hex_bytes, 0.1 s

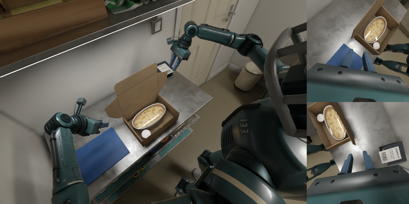R 101 539 642, -34 93 -16, -45 -1 89, 30. L -242 573 298, 31 84 45, 91 -11 -40, 30. Base. Camera 788, -2 81 59, 100 2 0

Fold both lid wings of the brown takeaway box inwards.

800800800800800800B918427578017C78718D3BAD800800800
